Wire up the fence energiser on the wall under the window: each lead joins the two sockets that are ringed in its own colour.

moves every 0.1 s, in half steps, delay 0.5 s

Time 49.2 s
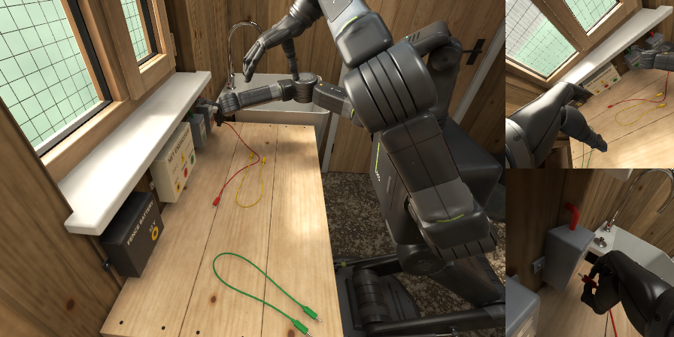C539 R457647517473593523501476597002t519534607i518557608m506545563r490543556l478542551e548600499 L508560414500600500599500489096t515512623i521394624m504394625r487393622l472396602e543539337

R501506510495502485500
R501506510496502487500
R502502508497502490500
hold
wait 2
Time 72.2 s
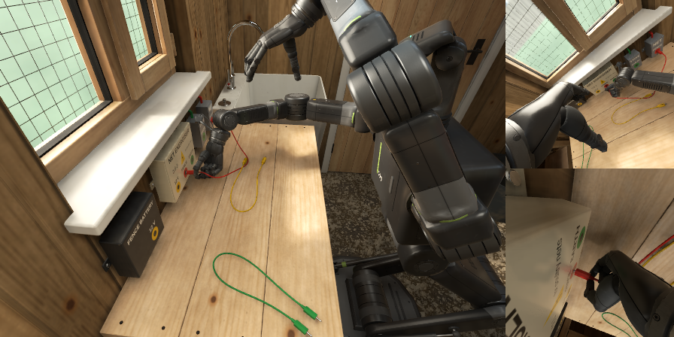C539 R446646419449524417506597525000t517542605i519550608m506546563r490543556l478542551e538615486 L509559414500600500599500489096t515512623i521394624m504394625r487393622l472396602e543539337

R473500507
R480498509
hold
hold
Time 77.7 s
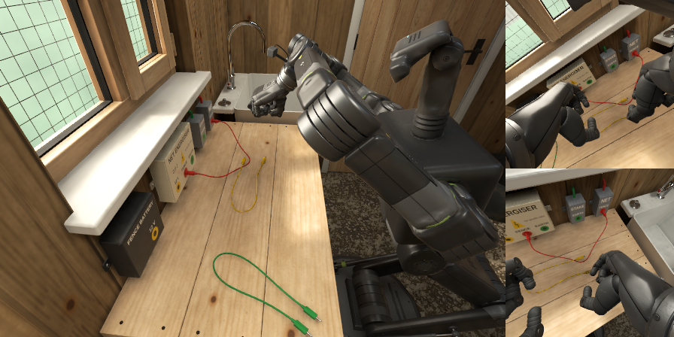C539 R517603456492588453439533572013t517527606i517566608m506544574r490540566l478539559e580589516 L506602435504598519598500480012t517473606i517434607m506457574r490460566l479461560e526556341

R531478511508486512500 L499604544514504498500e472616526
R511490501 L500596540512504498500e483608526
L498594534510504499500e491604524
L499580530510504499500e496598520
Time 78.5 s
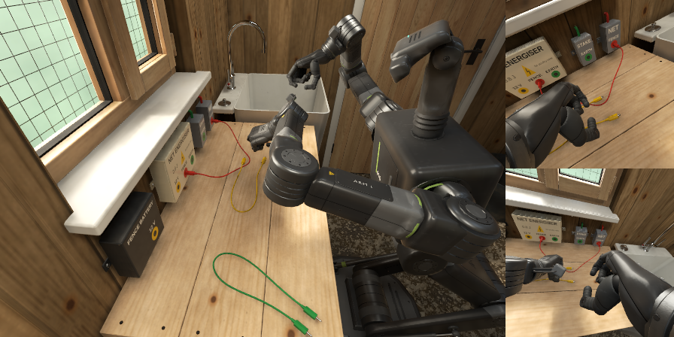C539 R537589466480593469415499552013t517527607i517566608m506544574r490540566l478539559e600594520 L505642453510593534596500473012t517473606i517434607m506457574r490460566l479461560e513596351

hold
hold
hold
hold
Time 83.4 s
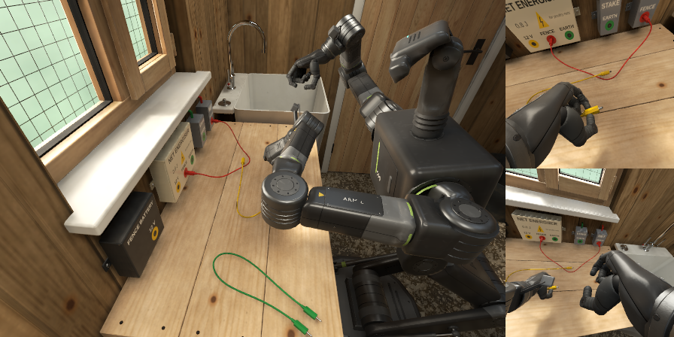C539 R536589466480593468415500552013t517527607i517566608m506544574r490540566l478539559e599594520 L518645437519588543596474512002t518466606i519443607m506455562r490457556l478458551e511600343

L448486397516452470500
L444488398518454471500t503477485i505522483e518522393
L442492403519454475500t503481489i504519487m500500499r500499499l500500499e524524398
L437494402522454476500t502485492i503515490m500499498r500499498l500499498e532536402
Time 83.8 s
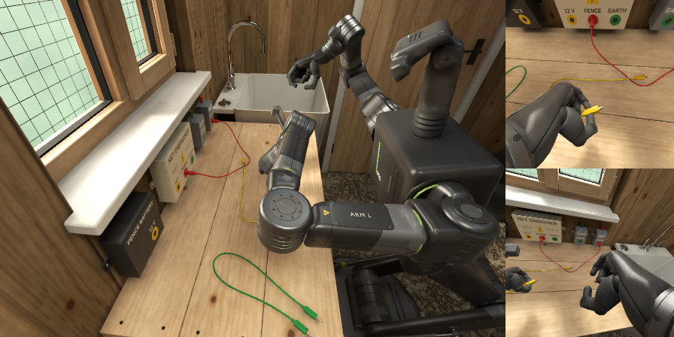C539 R536589466480593468415500552013t517527607i517566608m506544574r490540566l478539559e600594520 L511640418523582552580454538001t518465606i518443607m506455562r490457556l478458551e509600326

L431498402522454478500t502489494i502512493l500499499
L425500404523456480500m500501500r500499500
L422506407524456484500m500501501r500500501l501501501
L417508411527456485500
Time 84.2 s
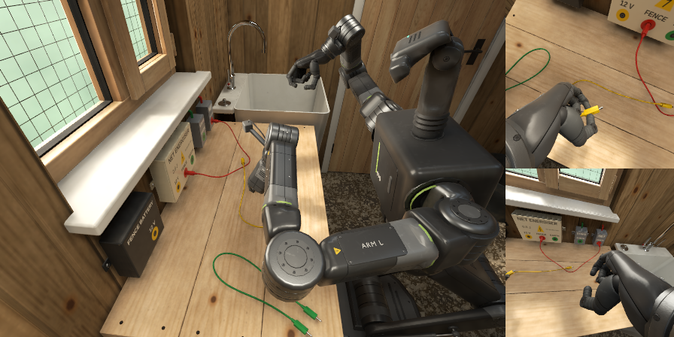C539 R536589466480593468415500552013t517527607i517566608m506544574r490540566l478539559e600594520 L501638400519571568556435552001t517465606i519443607m506455562r490457555l478458551e512605305

L409512414527458487500t503488493i498514491m500500501
L403514420526460490500t503485491i498516489
L395518427525462492500t504482490i500518487
L393522440522466495500t504480488i503520485
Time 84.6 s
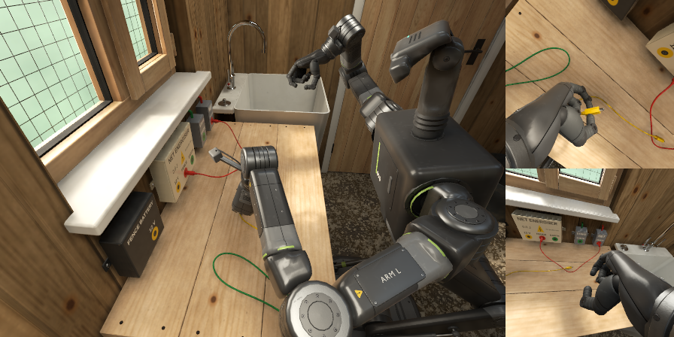C539 R536589466480593468415500552013t517527607i517566608m506544574r490540566l478539559e600594520 L486637383506558581530421554002t517466606i523443608m506455561r490456555l478457550e520612289

L394526452518472498500t504478486i504522484e496514508
L404526468513480500500t504475484i506524482
L414524481509486501500i506523482
L431518493504492501500
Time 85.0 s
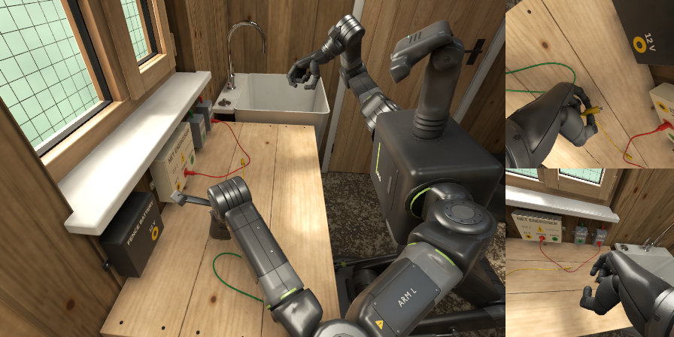C539 R536589466480593468415500552013t517527606i517566608m506544574r490540566l478539559e600594520 L467640369487544589510411545002t518466606i520443608m506455562r490457555l478458550e526617280

L449514499
L467508502
Lt502479487i505521485
Lt501483491i504517489m500499498r499499499l500499499
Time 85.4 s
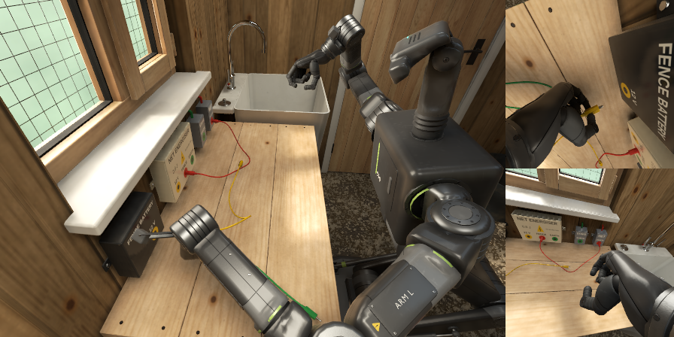C539 R536589466480593468415500552013t517527607i517566608m506544574r490540566l478539559e600594520 L448645361474535590502407537001t519465605i519443607m506455562r490457555l478458550e524620284

Lt501487494i503514492
Lt501489495i503512493m500500499
Lm500500501l500500501
Lr500500501
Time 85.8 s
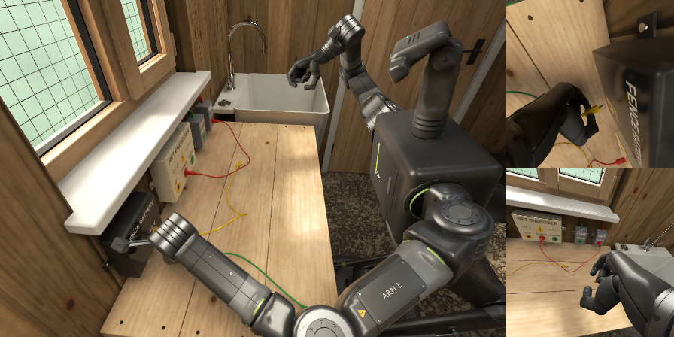C539 R536589466480593468415500552013t517527607i517566608m506544574r490540566l478539559e600594520 L440647362473534590502407536001t519465605i519443607m506455562r490457555l478458550e521620289

L502498499
hold
hold
L494498500501508497500
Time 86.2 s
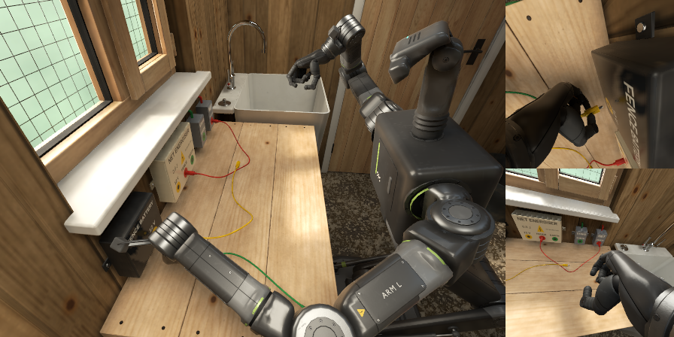C539 R536589466480593468415500552013t517527607i517566608m506544574r490540566l478539559e600594520 L440647362473535590502407536002t519466606i518443608m506454561r489456555l478457550e521620289

L487496500501516496500
L484496501501516496500
L487496500
L492496501
L494496500
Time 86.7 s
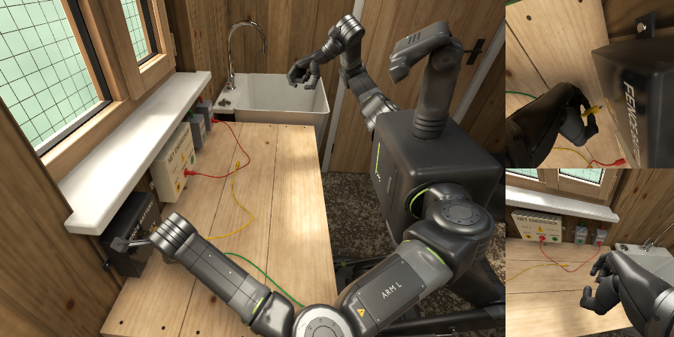C539 R536589466480593468415500552013t517527606i517566608m506544574r490540566l478539559e600594520 L440647362473535590502407536003t519466606i518443608m506454562r490456556l477457551e520620289

L496498499
L495498497
Lt501487493i503513491m500501501r500501500l501501500
L497498499t501484491i503516489
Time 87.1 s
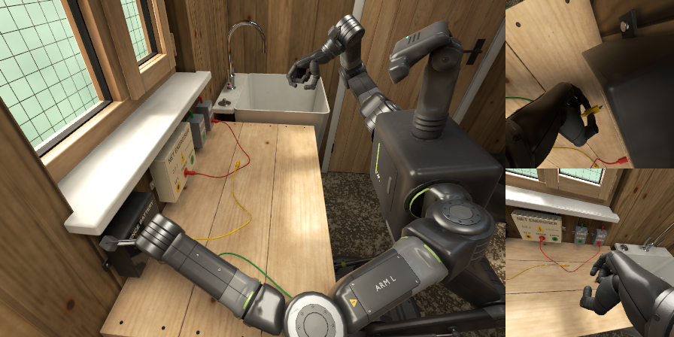C539 R536589466480593468415500552013t517527607i517566608m506544574r490540566l478539559e600594520 L437647362481535592503407536003t519466606i518443608m506454562r490456556l477457551e518619294

Lt502482490i504518488
Lt502480488i504520486
Lt503477486i505522483
Lt503475484i505523482
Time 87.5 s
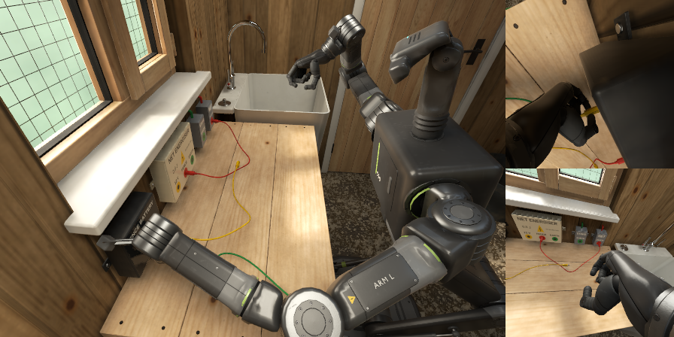C539 R536589466480593468415500552013t517527607i517566608m506544574r490540566l478539559e600594520 L436647362481535592503407536003t519466606i518443608m506454562r490456556l477457551e517619295

hold
hold
hold
hold
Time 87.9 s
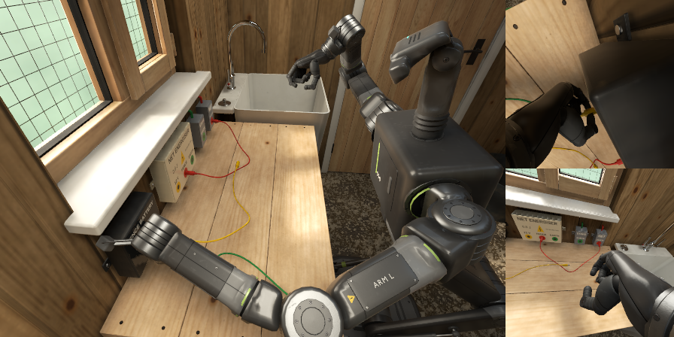C539 R536589466480593468415500552013t517527607i517566608m506544574r490540566l478539559e600594520 L436647362481535592502407536002t518466606i519443607m506455563r490457556l478458551e517619295

hold
L498496501
L496494501
L492492502
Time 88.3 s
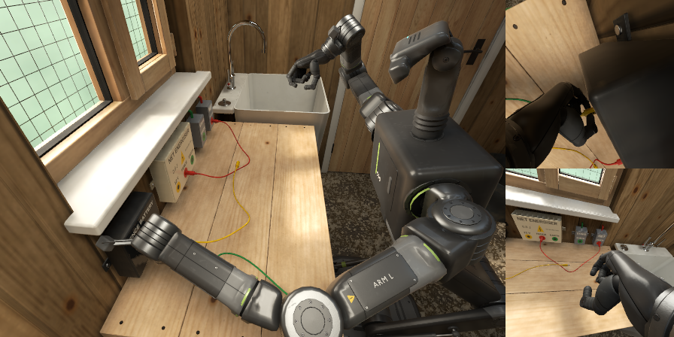C539 R536589466480593468415500552013t517527607i517566608m506544574r490540566l478539559e600594520 L436647362481535592502407536001t517465606i519443607m506455563r490457556l478458551e517619295

L489492504
L487492504
L485490505
L482490504
L482490504
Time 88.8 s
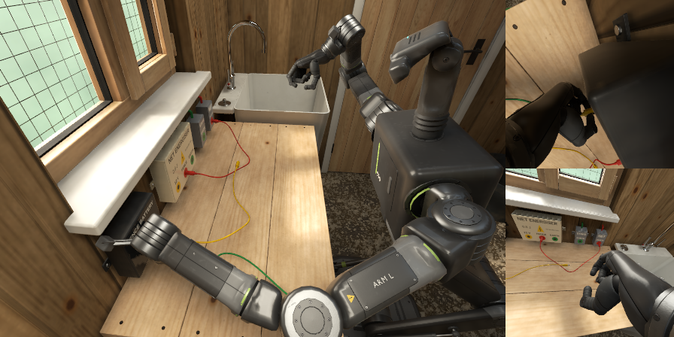C539 R536589466480593468415500552013t517527606i517566608m506544574r490540566l478539559e600594520 L436647362481535592502407536001t517465606i519443607m506455563r490457556l478458551e517619296

hold
hold
hold
L496494499t504481489i504519488
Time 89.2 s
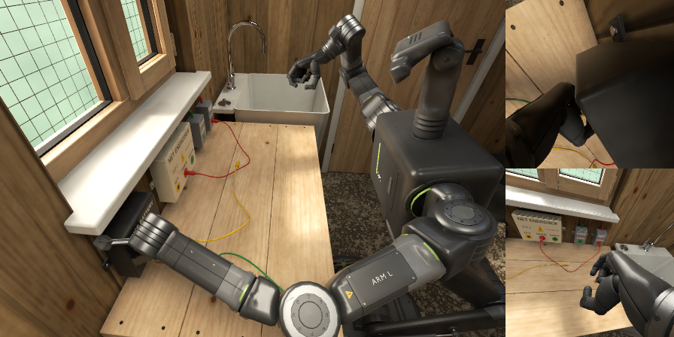C539 R537589466480593468415500552013t517527607i517566608m506544574r490540566l478539559e600594520 L434647363481535592502407536001t517465606i519443607m506455563r490457556l478458551e516618298

L506498498t501493497i501508497
L510498499t500501500i500501500
L516498497t500501500i500499500
L527496493t500502499i500499499
